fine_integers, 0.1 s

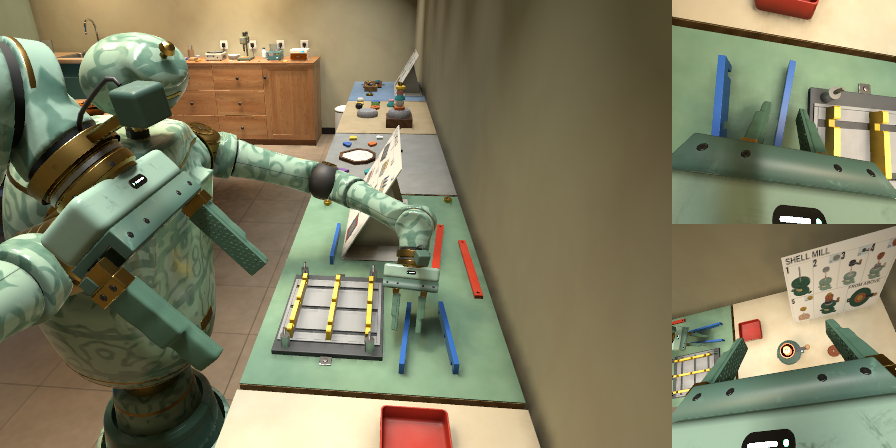R 395 -448 441, 68 -2 -73, -1 -100 2, 110. L 567 19 46, -7 -60 -80, -99 11 1, 36. Base. Camera 513 -732 652, -10 89 -45, 99 11 -2
39537,-44807,44099,29040,-52,11417,11000,56683,1899,4616,17331,-19345,5746,3639,0,0,0

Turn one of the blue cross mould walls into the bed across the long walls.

39519,-44814,44104,29036,-49,11427,11000,56489,544,2862,17347,-19345,5774,3639,0,5,1
